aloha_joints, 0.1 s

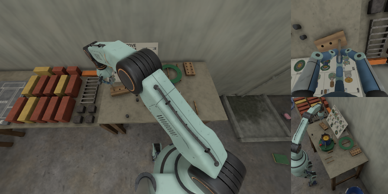R joints -44 55 56 -5 64 -9, 468 460 148, 0 0 -100, 58 82 0, 6, tips 0 -12 146, 9 5 147, -9 5 147. Torso joints 294. Base. Head 0 62. Camera 35 210 747, 46 0 -89, 0 -100 0
[-0.765, 0.963, 0.977, -0.088, 1.120, -0.154, 0.04, 0.000, -0.012, 0.146, 0.009, 0.005, 0.147, -0.009, 0.005, 0.147, 0.294, 0.000, 0.000, 0.000, 0.001, 1.088]

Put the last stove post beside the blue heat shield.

[-0.765, 0.956, 0.976, -0.087, 1.129, -0.155, 0.02, 0.000, 0.003, 0.137, -0.012, -0.007, 0.132, 0.011, -0.006, 0.133, 0.294, 0.000, 0.000, 0.000, -0.001, 1.085]
